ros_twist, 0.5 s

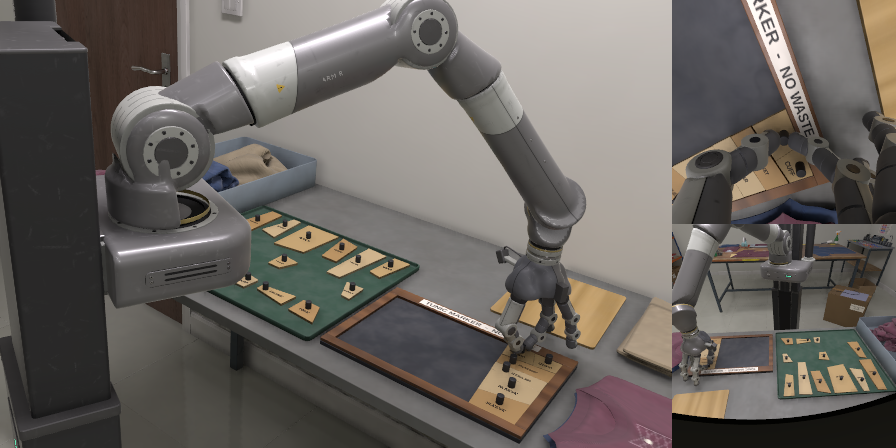R 690 -141 39, 1 1 -100, 100 -5 1, 7, tips 0 -16 175, 30 95 176, 0 14 177, -30 94 176. Base. Camera -195 -849 713, 49 77 -40, 86 -51 8

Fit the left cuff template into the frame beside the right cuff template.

twist: {linear: {x: -0.002, y: -0.001, z: 0.000}, angular: {x: 0.00, y: 0.00, z: 0.00}}
gripper: {position: 0.016}
thumb: {thumb_x: 0.000, thumb_y: -0.033, thumb_z: 0.008}
index: {index_x: 0.000, index_y: 0.000, index_z: 0.000}
middle: {middle_x: 0.000, middle_y: 0.043, middle_z: 0.015}
ring: {ring_x: 0.000, ring_y: 0.000, ring_z: 0.000}
cmd_vel: {linear: {x: 0.000, y: 0.000}, angular: {z: 0.000}}
